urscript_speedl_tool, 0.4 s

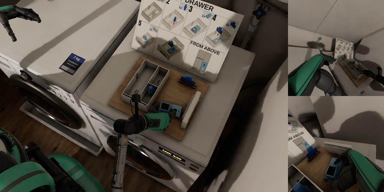R 57 936 448, 20 67 71, 96 0 -26, 35, tips 15 12 124, 16 82 125, 6 43 74, -10 40 66, -22 39 59. L -467 731 695, 71 44 -55, -66 12 -74, 96, tips 15 12 123, 21 -106 124, 4 -106 125, -13 -107 122, -28 -104 102. Base. Camera 978, -2 88 48, 100 2 0

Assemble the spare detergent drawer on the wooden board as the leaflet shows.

speedl(in_tool([0.001, 0.001, 0.029, 0.00, 0.00, 0.00]), a=5) # right
rq_move(161) # right
set_thumb([0.000, 0.000, 0.000]) # right
set_index([0.000, 0.000, 0.000]) # right
set_middle([0.000, 0.000, 0.000]) # right
set_ring([0.000, 0.000, 0.000]) # right
set_little([0.000, 0.000, 0.000]) # right
speedl(in_tool([0.000, 0.000, 0.000, 0.00, 0.00, 0.00]), a=5) # left
rq_move(0) # left
set_thumb([0.000, 0.000, 0.000]) # left
set_index([0.000, 0.000, 0.000]) # left
set_middle([0.000, 0.000, 0.000]) # left
set_ring([0.000, 0.000, 0.000]) # left
set_little([0.000, 0.000, 0.000]) # left
set_base([0.000, 0.000, 0.000])
